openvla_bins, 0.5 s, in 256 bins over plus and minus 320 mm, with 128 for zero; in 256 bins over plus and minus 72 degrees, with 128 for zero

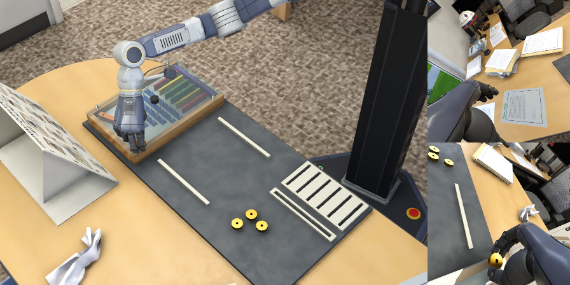R -193 1 1484, 4 65 76, -5 76 -65, 20, tips 15 28 124, 24 62 125, 7 62 125, -10 43 55, -22 42 51. L 527 9 989, 4 65 76, 58 -64 51, 96, tips 15 12 123, 21 -106 124, 4 -106 125, -13 -107 122, -28 -104 102. Base. Camera 1189, -4 -65 -76

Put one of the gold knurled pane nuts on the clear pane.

128 128 128 132 191 200 12 128 128 128 128 128 128 128 128 128 128 128 128 128 128 128 128 128 128 128 128 128 255 128 128 128 128 128 128 128 128 128 128 128 128 128 128 128 128 128 128
